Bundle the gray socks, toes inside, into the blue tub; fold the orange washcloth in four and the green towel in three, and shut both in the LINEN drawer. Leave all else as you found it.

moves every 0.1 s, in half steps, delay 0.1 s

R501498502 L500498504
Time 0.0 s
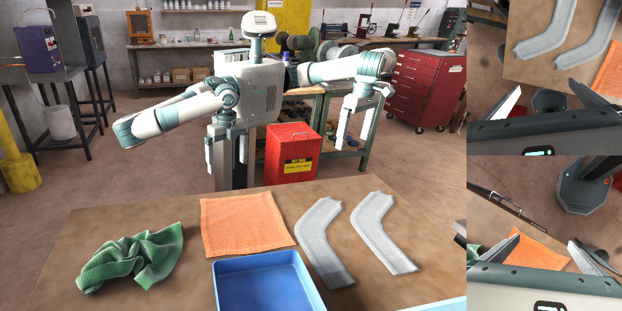C528 R495632469500600500583501556128e415592463 L604606467500600500417500444128e646550540

B503500500
B510501499
L503500501 B521502498
R504500500 B531502497
B540503496
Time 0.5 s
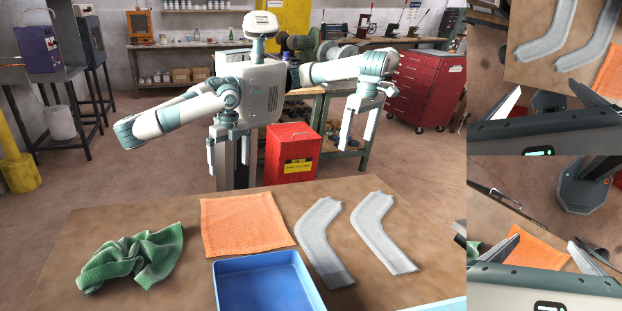C528 R498632464500600499583500556128e418592460 L607605462500600500417500444128e648550537

B546504495
B551504494
B553504494
B554504494
B552504495
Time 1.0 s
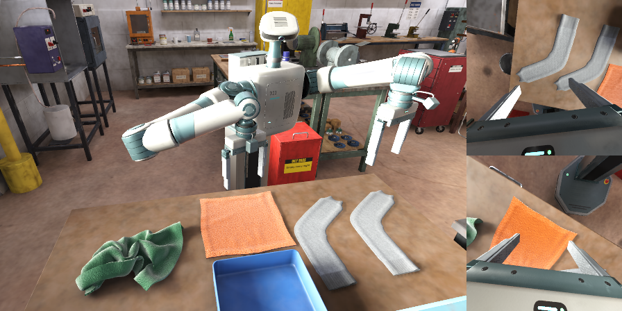C528 R512632444500600500584500554128e431592442 L621606439500600500416500446128e663550514

B549503495
B543503496
B535502496
B526502497
B517501498
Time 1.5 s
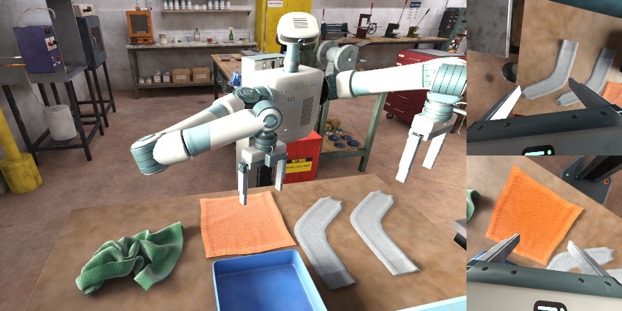C528 R524633425499600500585500553128e443592424 L633606419500600500415500447128e677550492

R498496505
hold
hold
hold
hold
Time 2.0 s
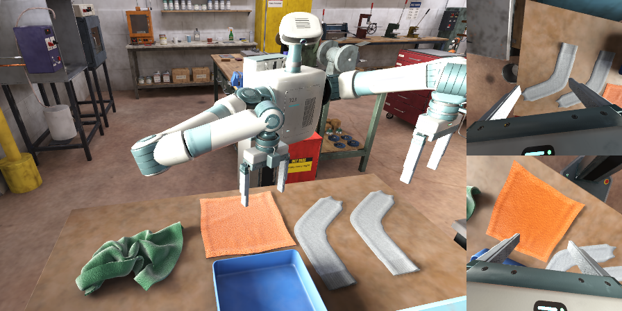C528 R525632424500600500585500553128e445592421 L634605417500600500415500448128e679550488

hold
hold
hold
hold
R525498474501526502500e527504478
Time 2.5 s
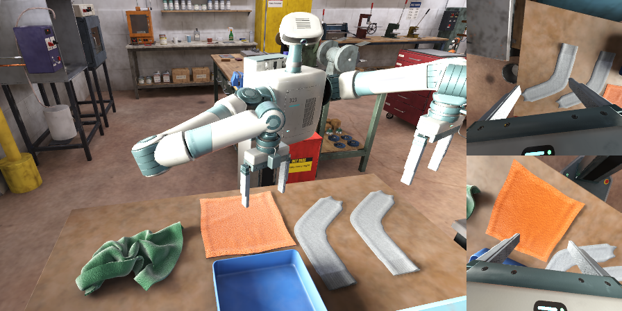C528 R525632423500600500585500553128e445592421 L634606417500600500415500448128e679550488

R548498444501552502494e553492462 L501500502500500500487
R569498423502570504500e569486450 L503500501
R573496418500576504487e570472452 L503500501500500500460
R571496419499576503500e570470456 L500498504500500500460
R570496418499578503488e567474460 L498496505500500500463
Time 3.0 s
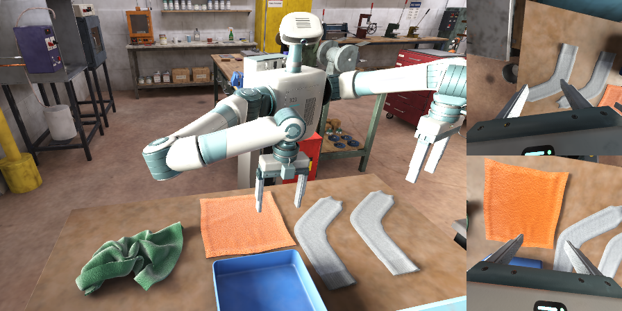C528 R536632410498600502599502514109e455590414 L635606416500600500415500448075e679550488

R570496418499576503500e568468461
R572496417499578503487e571472464
R572496417499576503500e579480465
R571498419499578503488e577476470 L502500504e498500496
R571498419499576503500e580478471 Le499504498
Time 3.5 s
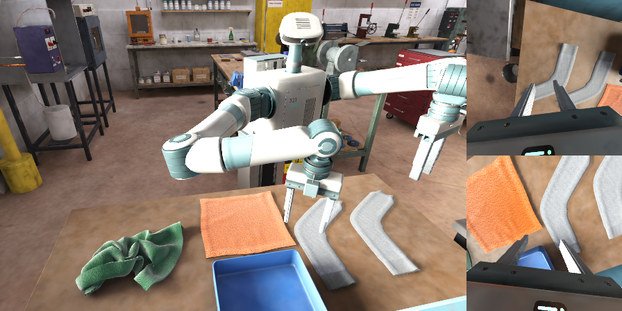C528 R553632390496600505588506452072e474583404 L634606416500600501415500448048e679550488

R571500419499578503487e583480474
R568512421499576503500e580498477 Le498508496
R564526427499578503489
R558544433499576503500
R552554443499572503500
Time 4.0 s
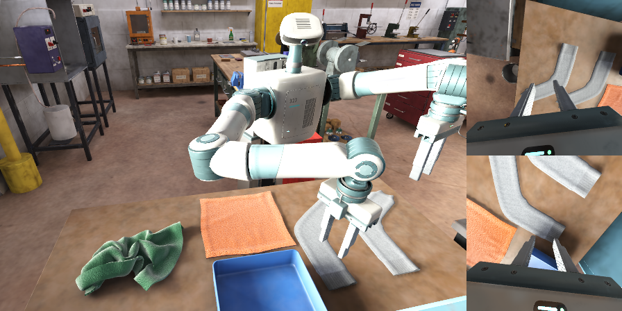C528 R566635374497600507552508415048e488581400 L634606416500600500415500447048e679550488

R534544461496552502500
hold
hold
L500496504
hold
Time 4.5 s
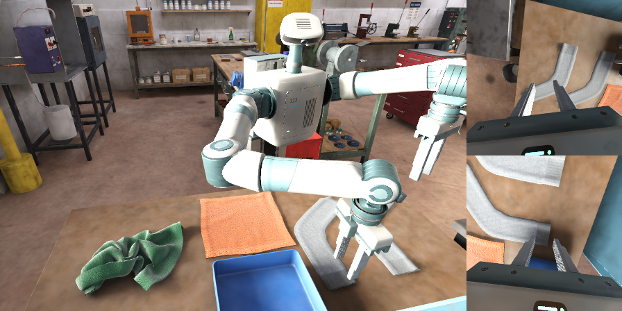C528 R571642367498600507526507404048e496584398 L634606416500600501415500448048e679550488

hold
hold
R503496505 L502498504
L501496506
hold
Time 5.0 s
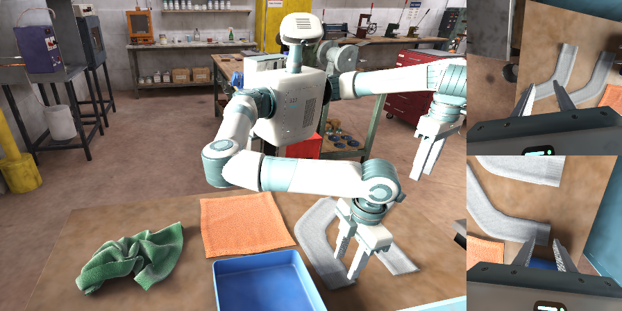C528 R572642368498600507526507404048e496584398 L634606417500600501415500447048e679550488

hold
hold
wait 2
L497502504499500503500
L490504503498498505500
L481508503498496510500e501504497
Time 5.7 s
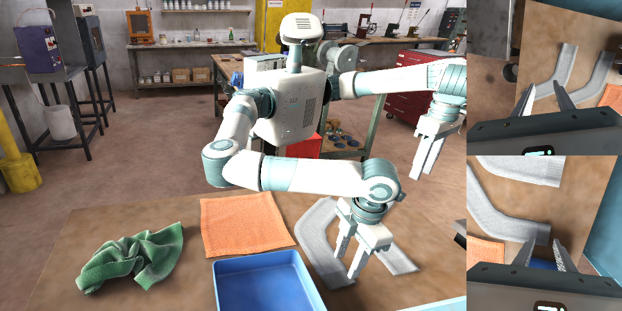C528 R572642368498600507526507404048e496584398 L634606417499600500415500447048e679550488

L470512502497496513500e501506497
L460514500499494516500e500510496
L449518501499492521500e502518495
L440520501499490525500e504520496
L429520502500488531500e508524498
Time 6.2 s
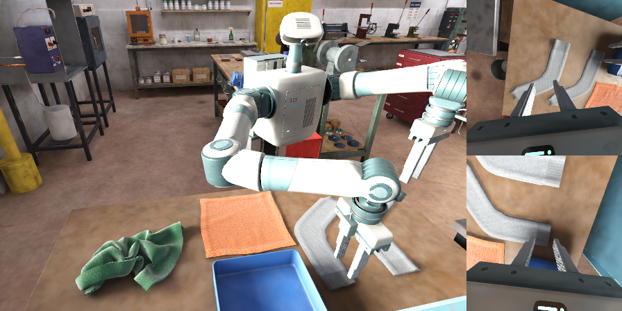C528 R572642368498600507526507404048e496584398 L626609416488599499418490444048e680551488

L420518502500486536500e507524496
L412516504502482539500e507526496
L406512505504478543500e510530497
L400506506507476546500e510532497
L397500505509472549500e509534496
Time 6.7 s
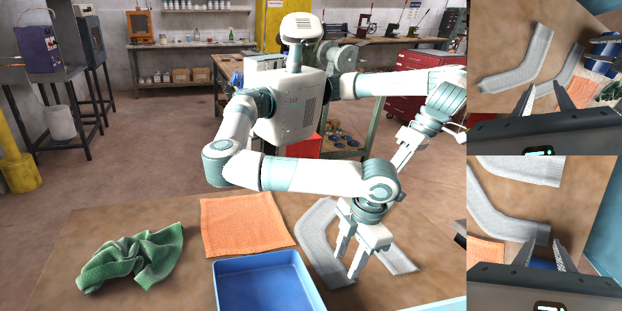C528 R572642368498600507526507404048e496584398 L608613416462592498432470433048e682556488

L394494504514468554500e509538496
L395486501517464556500e513542500
L398478498522460558500e513546500
L405470494526458561500e514544502
L411464489531454563500e511544499
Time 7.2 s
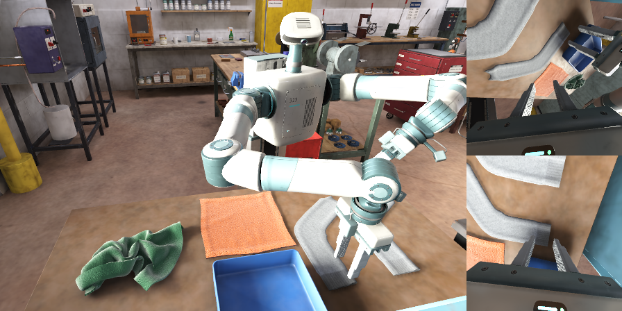C528 R572642368498600507526507404048e496584398 L583611416427568493471459413048e685564488

L424460482536450563500e512546501
L436460474540446563500e512550501
L452462466548444563500e513552503
L468468458552442563500e513554504
L486478449556440562500e514558506
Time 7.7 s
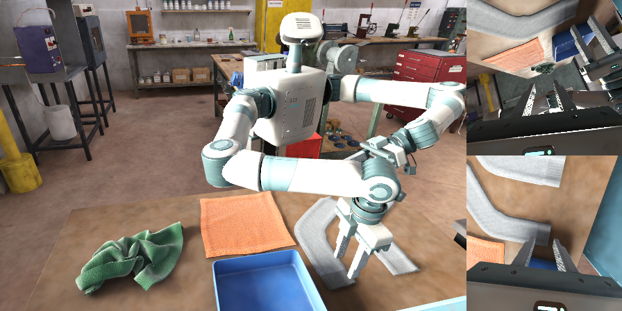C528 R572642368498600507526507404048e496584398 L570604411410537478517484403048e687570489

L502490445559438560500e512558505
Re505500497 L515502441561438559500e510552506
L529516441565436557500
L540530442565436554500
L549538446567436549500
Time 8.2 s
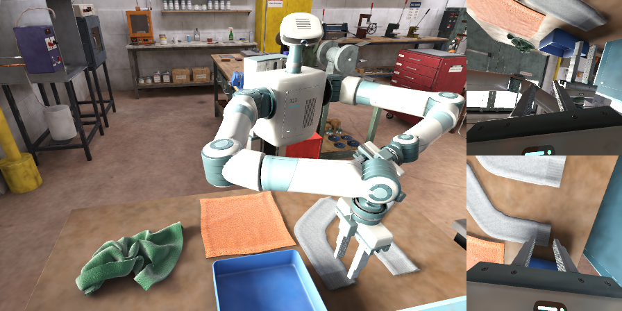C528 R572642368498600507526507404048e495584398 L571604398416515447554542427048e689580490

L553548453566436543500e500528500
L554552464564438535500e496514496
L548558480561444528500e491504491
L540556495556450519500e489490487
Re505502497 L531550509555456511500e486478485
